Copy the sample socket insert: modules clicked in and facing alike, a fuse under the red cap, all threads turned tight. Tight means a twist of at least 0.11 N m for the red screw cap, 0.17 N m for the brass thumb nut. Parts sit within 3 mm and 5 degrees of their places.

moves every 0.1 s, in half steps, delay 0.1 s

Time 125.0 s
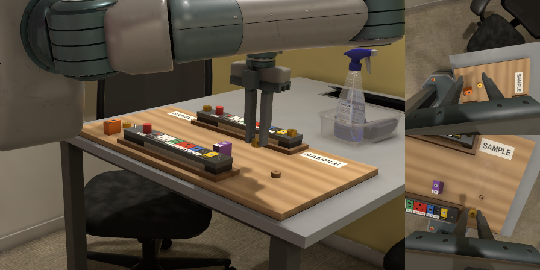C518 R528598548500600500589500454024e565517473 L427584650500600500571500570056e342525646

R404498525500358500500
R425504519500370500500e486510562
R443512514501390501500e489512545
R466520507501424501500e493514528
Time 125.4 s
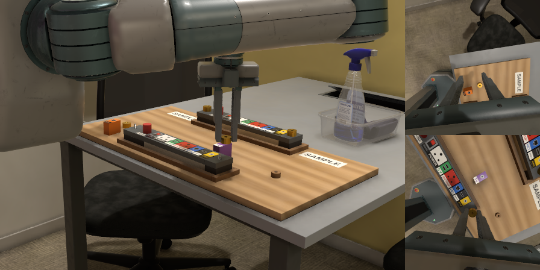C518 R514598552501600500596500528024e563518484 L427584650500600500571500570056e342525646

R480524502501456501500
R493518498
R497508497500494500500
hold
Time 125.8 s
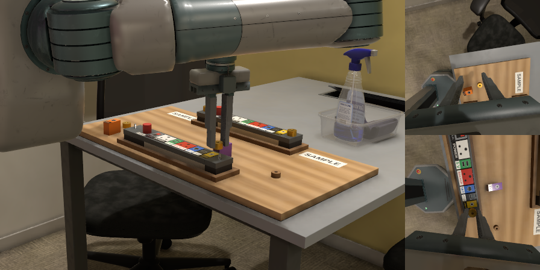C518 R512602552500600500589500546024e563520485 L427584650500600500571500570056e342525646

hold
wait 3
R502500490 Le501488501
R505502482
R508504479
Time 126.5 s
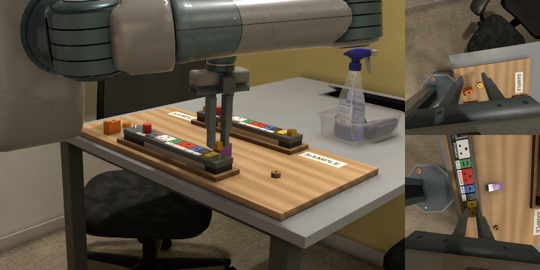C518 R512602552500600500589500546024e563520485 L427584650500600500571500570056e342524646

R507508480
R505508487
R502510493
R500512497
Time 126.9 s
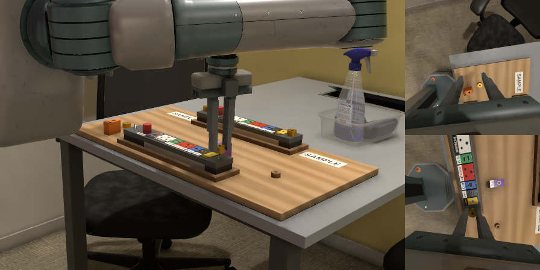C518 R513603549500600500589500546024e564521483 L427584650500600500571500570056e342524646

R500514497
R500514497
R500514497
hold
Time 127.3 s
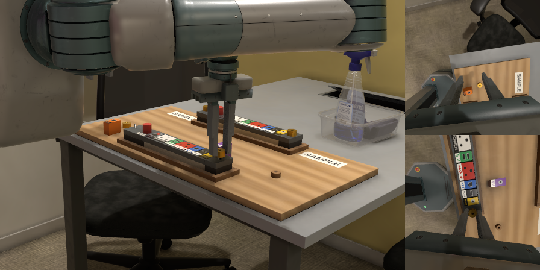C518 R513606549500600500589500546024e564523483 L427584650500600500571500570056e342524646

R499504499
hold
hold
R499504499500544500500
R499504499500590500500
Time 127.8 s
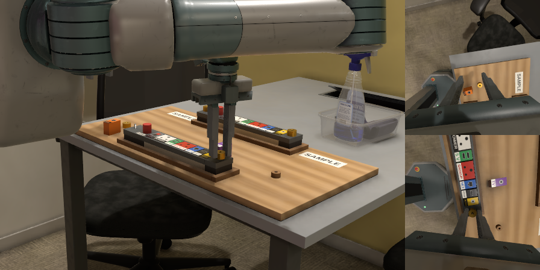C518 R513606549500600500589500546024e564523483 L427584650500600500571500570056e342524646

R499504499500630500500e501512499
R499504499500644500500
R499504499500648500500
R499504499500648500500
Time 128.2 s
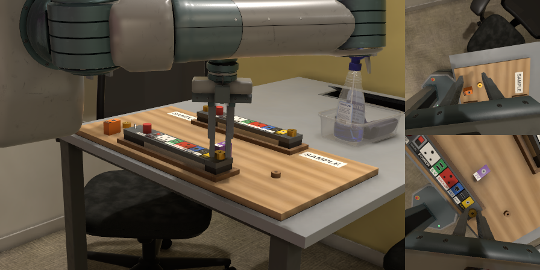C518 R513606549500600500598500478024e564524483 L427584650500600500571500570056e342524646

R499502499500650500500e498512504
R499502499500650500500
R500502500500650500500
R500502500500650500500
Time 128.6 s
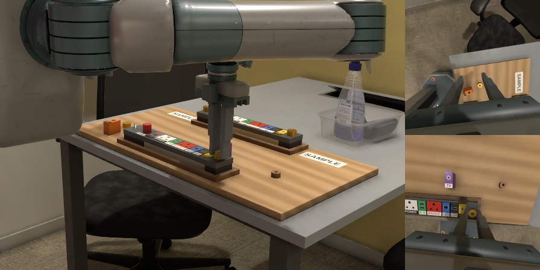C518 R513606549500600500548500412024e564526483 L427584650500600500571500570056e342524646

R500502500500650500500e500514500
R500502500500650500500
R500502500500650500500
R500502500500650500500e500514500
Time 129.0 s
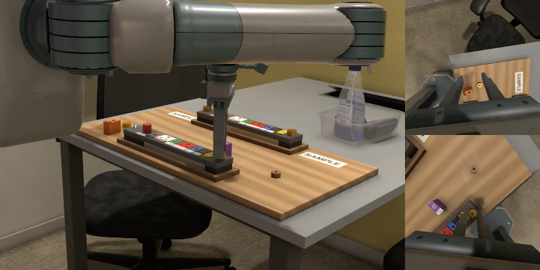C518 R513606549500600500465500406024e564528482 L427584650500600500571500570056e342523646

R500502500500650500500
R501502499500648500500
R501502499500648500500e499512501
R501502499500650500500
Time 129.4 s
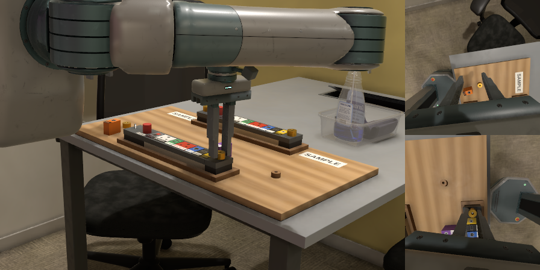C518 R513606550500600500407500464024e564530482 L427584650500600500571500570056e342524646

R501502499500650500500
R501500499500650500500
R500500497500650500500e500516497
R500500497500650500500
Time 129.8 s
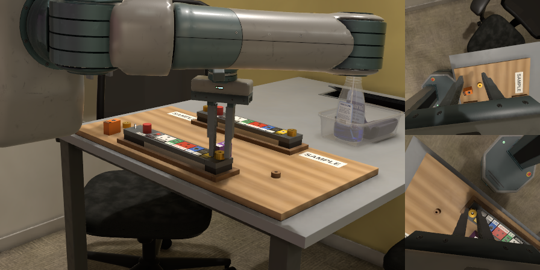C518 R513606550500600500412500547024e564533482 L427584650500600500571500570056e342524646

R500500497500650500500
R500500497500648500500e500514497
R500500497500648500500
R500500497500646500500
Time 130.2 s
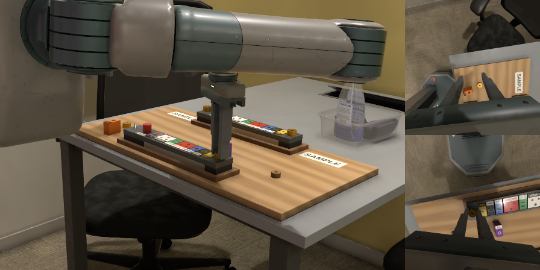C518 R513606549500600500478500597024e564535481 L427584650500600500571500570056e342524646

R500500497500640500500
R500500497500602500500
R499500499500554500511
R499500499500486500500e500494503
